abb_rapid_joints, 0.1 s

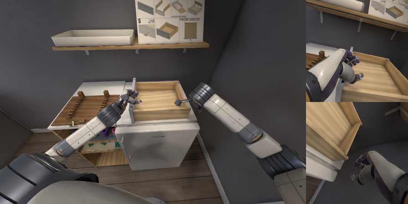R joints 63 17 -63 96 22 -97 31, 619 -59 133, 14 -40 -91, 95 32 0, 29, tips 15 25 125, 21 69 126, 4 69 125, -13 69 122, -27 71 109. L joints -4 47 -5 137 0 -60 103, 524 286 176, 72 -41 -56, -63 -73 -28, 37, tips 15 -21 125, 22 -73 125, 4 -73 126, -13 -72 122, -28 -74 110. Torso joints 707. Base. Head 22 43. Camera 127 31 574, 68 27 -68, 37 -93 0
T_ROB_R: MoveAbsJ [63.3,16.5,-62.9,95.7,21.8,-96.9,31.0], vmax, fine, tool0;
T_ROB_R: g_MoveTo 28.9;
T_ROB_R: Set_thumb [15.4,24.7,124.8];
T_ROB_R: Set_index [20.9,68.5,125.7];
T_ROB_R: Set_middle [3.6,68.6,125.5];
T_ROB_R: Set_ring [-12.7,69.2,121.5];
T_ROB_R: Set_little [-27.4,71.0,109.2];
T_ROB_L: MoveAbsJ [-4.0,47.0,-4.7,137.3,0.0,-60.3,103.4], vmax, fine, tool0;
T_ROB_L: g_MoveTo 36.7;
T_ROB_L: Set_thumb [14.8,-20.9,124.7];
T_ROB_L: Set_index [21.5,-72.7,125.0];
T_ROB_L: Set_middle [4.2,-72.6,125.6];
T_ROB_L: Set_ring [-12.5,-72.5,121.6];
T_ROB_L: Set_little [-27.5,-74.3,109.6];
Set_torso [706.7];
Set_base [0.0,0.0,0.0];
Set_head [21.9,42.9];

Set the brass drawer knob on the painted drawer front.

T_ROB_R: g_MoveTo 28.7;
T_ROB_R: Set_thumb [15.5,24.6,124.8];
T_ROB_R: Set_ring [-11.9,68.8,121.5];
T_ROB_R: Set_little [-27.4,71.1,109.2];
T_ROB_L: MoveAbsJ [-5.5,40.0,-4.0,140.1,-8.0,-67.2,106.8], vmax, fine, tool0;
T_ROB_L: g_MoveTo 37.1;
T_ROB_L: Set_thumb [14.7,-21.0,124.7];
T_ROB_L: Set_index [21.4,-73.2,124.8];
T_ROB_L: Set_middle [4.2,-72.7,125.6];
T_ROB_L: Set_ring [-12.5,-71.8,121.7];
T_ROB_L: Set_little [-27.5,-74.5,109.6];
Set_base [-0.1,0.2,0.0];
